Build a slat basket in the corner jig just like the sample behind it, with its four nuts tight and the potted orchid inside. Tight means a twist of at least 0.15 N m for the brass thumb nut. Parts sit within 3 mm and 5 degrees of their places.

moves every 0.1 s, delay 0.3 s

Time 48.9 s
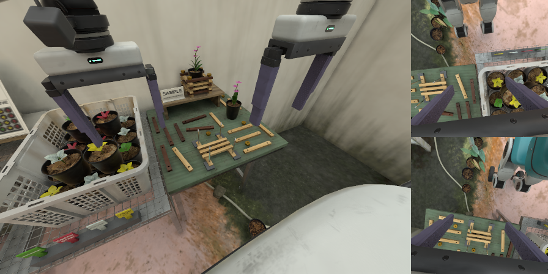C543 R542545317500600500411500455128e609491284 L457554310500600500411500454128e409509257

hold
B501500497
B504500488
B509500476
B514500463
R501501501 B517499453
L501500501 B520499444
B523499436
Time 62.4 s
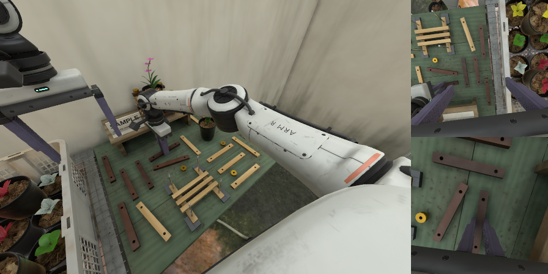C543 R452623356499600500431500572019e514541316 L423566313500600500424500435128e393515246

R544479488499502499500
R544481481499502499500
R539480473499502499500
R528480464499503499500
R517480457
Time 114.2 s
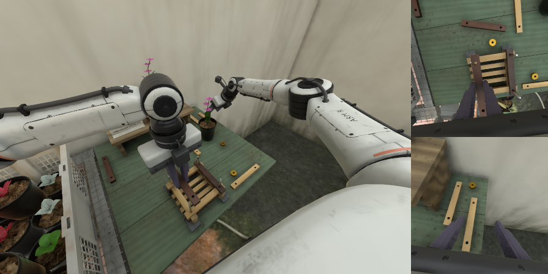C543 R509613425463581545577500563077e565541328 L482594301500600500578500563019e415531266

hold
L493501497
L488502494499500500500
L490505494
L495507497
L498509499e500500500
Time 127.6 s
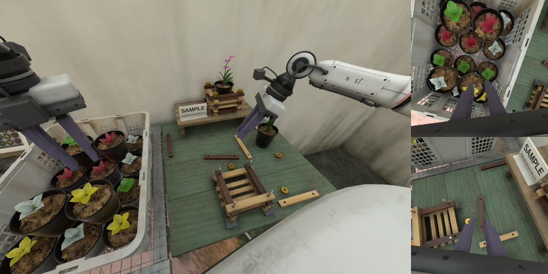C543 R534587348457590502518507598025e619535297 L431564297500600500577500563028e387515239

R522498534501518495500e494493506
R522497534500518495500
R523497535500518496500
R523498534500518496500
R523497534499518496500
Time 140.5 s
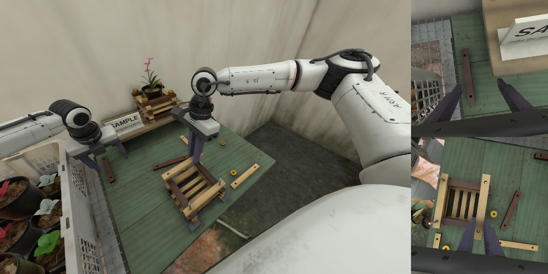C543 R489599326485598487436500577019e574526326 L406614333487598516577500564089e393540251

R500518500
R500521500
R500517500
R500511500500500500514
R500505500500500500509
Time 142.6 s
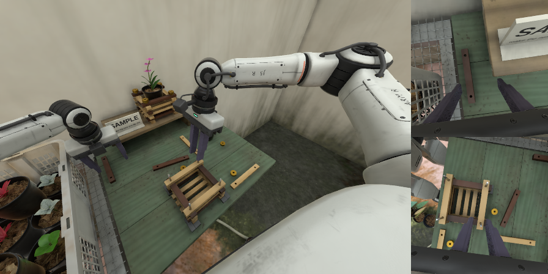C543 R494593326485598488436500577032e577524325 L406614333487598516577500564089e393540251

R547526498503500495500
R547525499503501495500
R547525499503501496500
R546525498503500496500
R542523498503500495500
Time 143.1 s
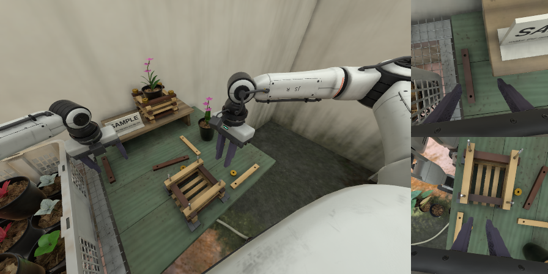C543 R518603325493600494437500578032e595528317 L406614333487598516577500564089e393540251

R531517499502501496500
R521511500501501498500
R510505500501500499500
hold
R500500500
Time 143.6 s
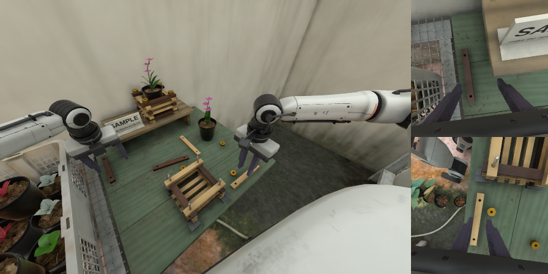C543 R539614324499600499438500579032e611534306 L406614333487598516577500564089e393540251

hold
R500501500
R500505500
R500510500
R500516501500500499500e496500504
R499520501e495501506
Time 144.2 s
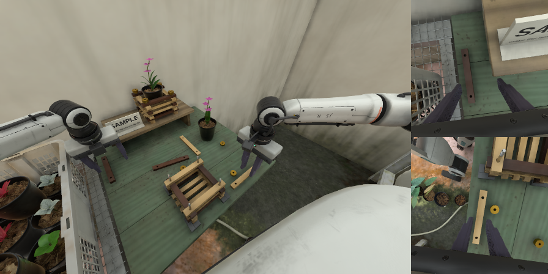C543 R541615324500600500438500578032e613535304 L406614333487598516577500564089e393540251

R499517500e496501504
R500512499500500500468
R500506500
hold
hold
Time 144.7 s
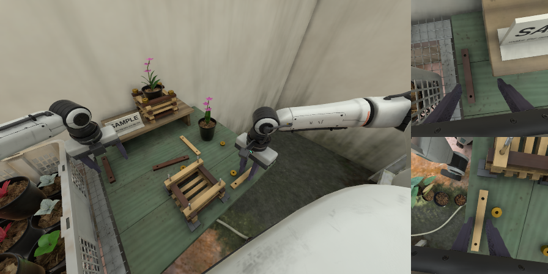C543 R541624324501600500438501578032e611536306 L406614333487598516577500564089e393540251

hold
hold
hold
R500492500
R500482500500501500500
R496472499500506500500
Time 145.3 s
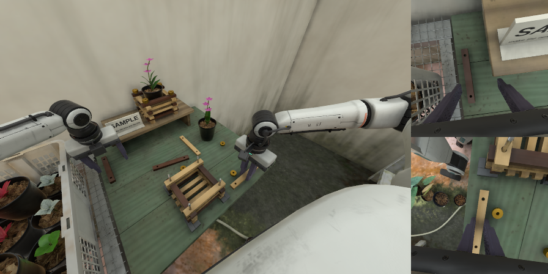C543 R541625324501600500438501578019e610536306 L406615333487598516577500564089e393540251

R491466499500511500500
R487470499500515500500
R486477499500518500500
R486481499500519500500
R485482498500518500500
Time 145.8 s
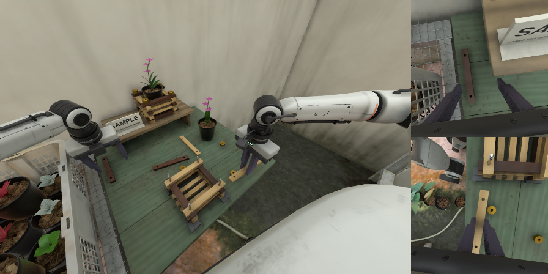C543 R538612324500600500447500585019e611534306 L406615333487598516577500564089e393540251

R485483498500518500500e488489509
R485485498500518500500e487489509
R486487499500518500500e489491508
R486488499500518501500
R486490498500518501500
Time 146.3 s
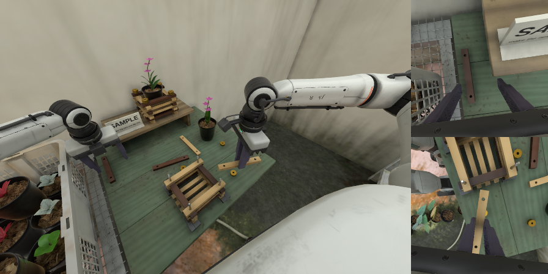C543 R530602323500600500480500598019e605529311 L406614333487598516577500564089e393539251

R485492498500518500500
R485493498500518500500
R485495499500519501500
R486496499500519501500
R486497498500518500500
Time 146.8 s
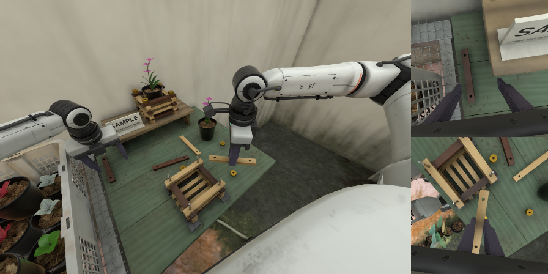C543 R522596322500600500515500599019e598525315 L406614333487598516577500564089e393540251

R485498498500518500500e485492506
R485499499500518500500
R486500499500518501500
R486501498500518501500
R486502498500518500500
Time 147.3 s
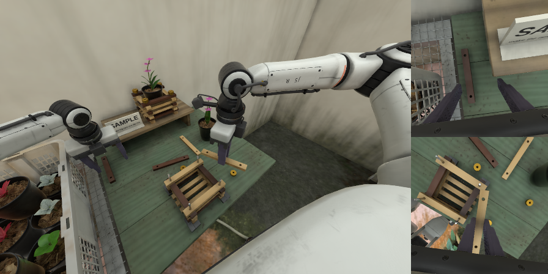C543 R514594321500600500548500587019e590522319 L406614333487598516577500564089e393540251

R487502498500517500500
R490502499500512500500
R494501500500508500500
R497500500
hold
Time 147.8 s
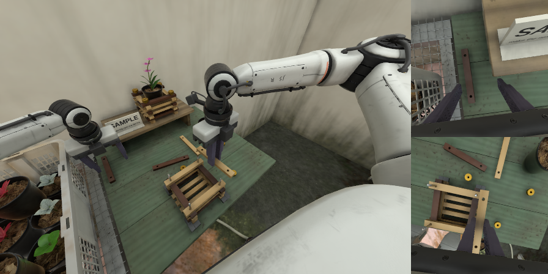C543 R507595320500600500574500567019e582520322 L406614333487598516577500564089e393540251

hold
hold
R496501496
R493502493
R493504493
R494505494500500501500
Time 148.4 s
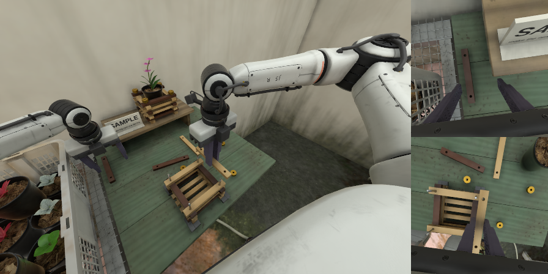C543 R506595320500600500577500563019e581520323 L406614333487598516577500564089e393540251

R496506496
R499507499
R500507500
R500505500
R500503500
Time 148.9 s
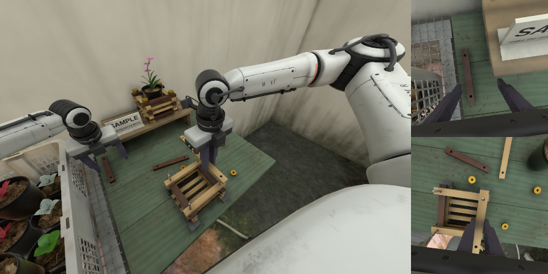C543 R503597317499600500577500563019e577520324 L406614333487598516577500564089e393540251

hold
hold
hold
R500504500
R500508500e498499500
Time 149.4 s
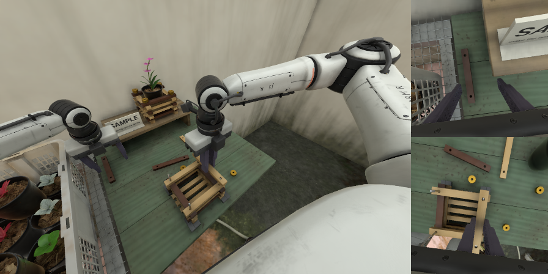C543 R503600317499600500577500563019e577522324 L406614333487598516577500564089e393540251

R500512500
R500513500
R500511500
R500508500500501500515
R500504500500501500509
R500502500500500500500
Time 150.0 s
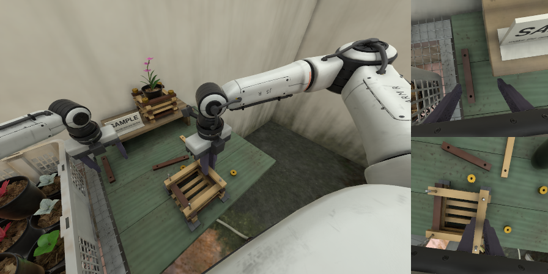C543 R503604317499600500577500563019e576522324 L406614333487598516577500564089e393539251

hold
hold
hold
hold
hold
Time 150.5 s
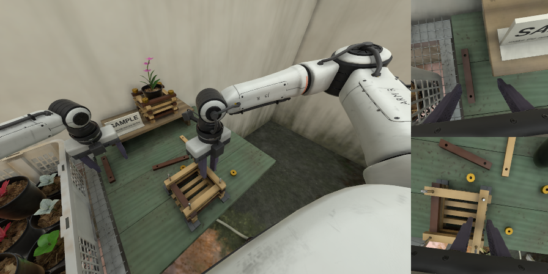C543 R503607317499600500578500563034e576523325 L406614333487598516577500564089e393539251

hold
R500492500
R499484502500500500504
R494476513502500502500
R489473526505500504500
R485477538507500505500
R482485546508500506500
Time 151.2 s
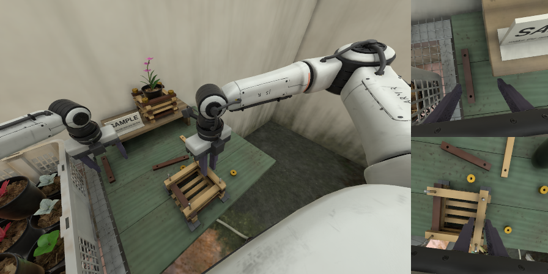C543 R502603318499600500578500563028e576522324 L406614333487598516577500564089e393539251

R480497549508500507500e494501502
R480508549509499507500e493504503
R482519547509499506500
R483527543508500506500
R485533537507500506500
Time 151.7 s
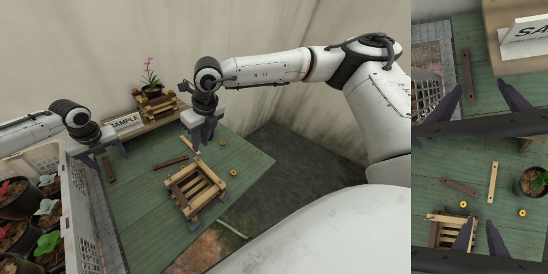C543 R494594338489599512578500563032e576520324 L406614333487598516577500564089e393539251

R488534531506500505500
R492529518504500503500
R497521507
R500511501501500501500
R500504500
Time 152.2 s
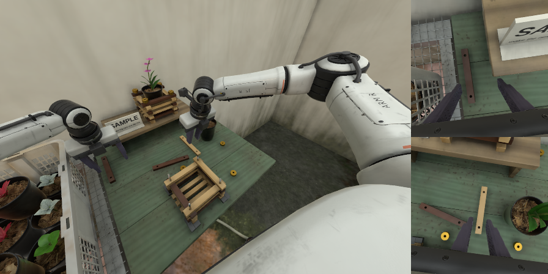C543 R485608360480595525577500563032e571529327 L406614333487598516577500564089e393540251

hold
hold
R500505500
R500511500
R500517500
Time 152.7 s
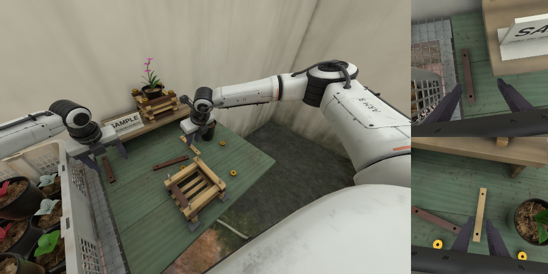C543 R485614362478594526577500564032e570532327 L406614333487598516577500564089e393540251

R500521500
R500518501
R499512501501500500468e496503501
R499506500e498500500
R500502499e499498500
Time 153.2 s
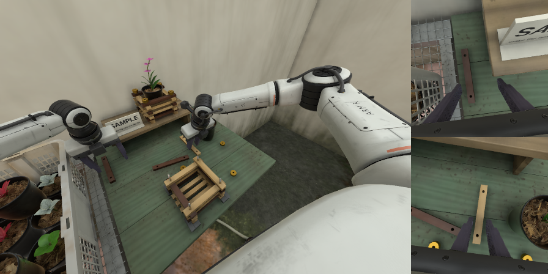C543 R485621362479594526577500563032e569535327 L406614333487598516577500564089e393540251

Re500500500
hold
hold
hold
hold
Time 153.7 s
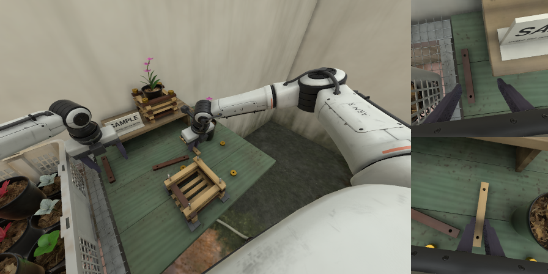C543 R484624362478594527577499563019e568535328 L406614333487598516577500564089e393540251

hold
R500492500
R500481499
R500466495
R500456489
R500456478499500500500
R498460467e506478496
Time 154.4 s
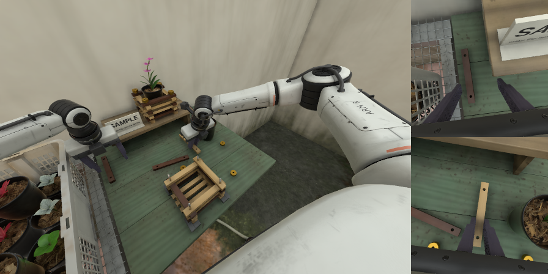C543 R485618362478594527577499563019e569534327 L406614333487598516577500564089e393540251

R498467459e503479496
R498474453e500483497
R497480450e497484497
R497483449
R497489447
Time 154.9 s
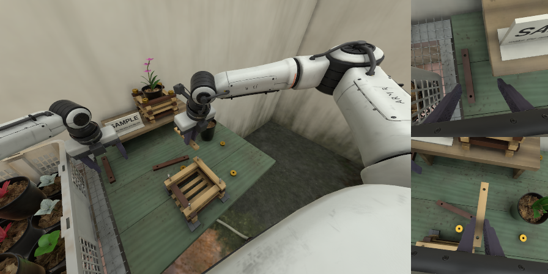C543 R484597346478594527577500563019e573523325 L406614333487598516577500564089e393540251

R496494445
R496500445
R496504446499500500500
R497508448e467492500
R497509451e463492498
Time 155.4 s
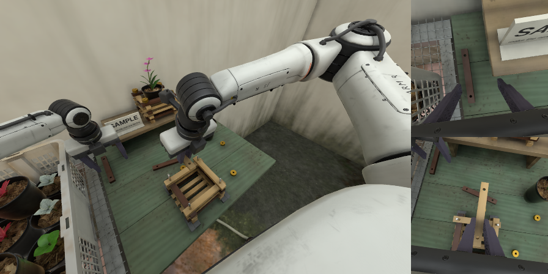C543 R482590317478594527577500563019e568515324 L406614333487598516577500564089e393539251

R498507462e468495497
R499505476
R499503489
hold
hold
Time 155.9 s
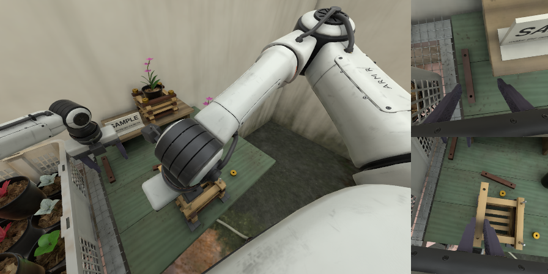C543 R481594292478594527577500563019e550512324 L406614333487598516577500564089e393540251

hold
R505501504
R509503508
R508506507
R504509504500500499500
R501509501
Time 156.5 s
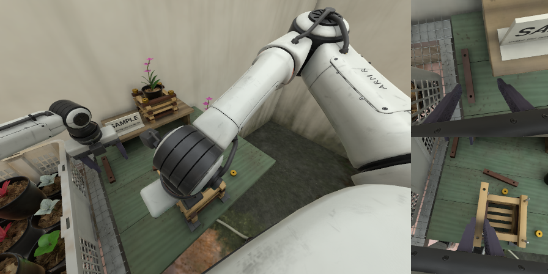C543 R481594291478594526577500563019e549512324 L406614333487598516577500564089e393540251

R500507500
R500504500
hold
hold
hold
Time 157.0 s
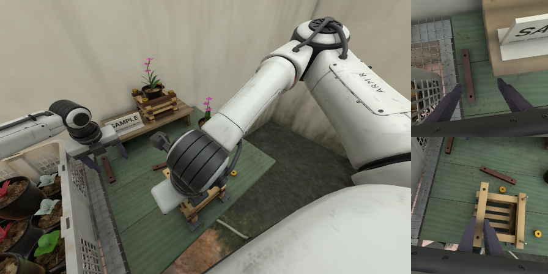C543 R483598293479594526577500563019e551515325 L406614333487598516577500564089e393540251

R500504500 L500505501
R500509500 L500511501
R500513500 L500517502
R500514500 L499520502
R500511500 L499518501e503505503
R500508500500500500515 L499512501501500501460
